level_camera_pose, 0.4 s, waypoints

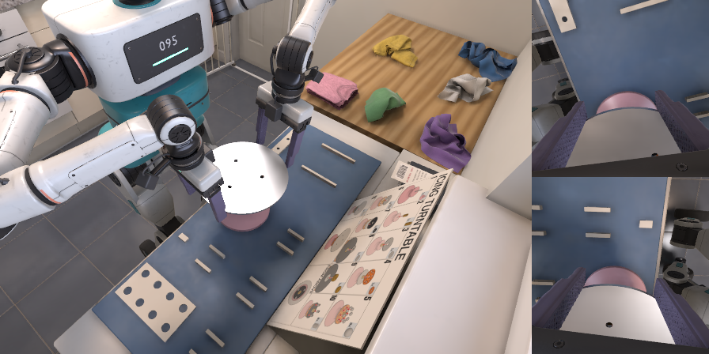R -110 587 392, 8 99 9, -72 0 70, 91. L 46 588 553, -9 99 -7, 72 1 -70, 91. Base. Camera 746, 3 78 62, 100 -4 0
R472647348508599509428500570091 L511647388491599493572501430091 B500500500

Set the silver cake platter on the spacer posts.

R474647350511599511428500569090 L509647386489599489572500430090
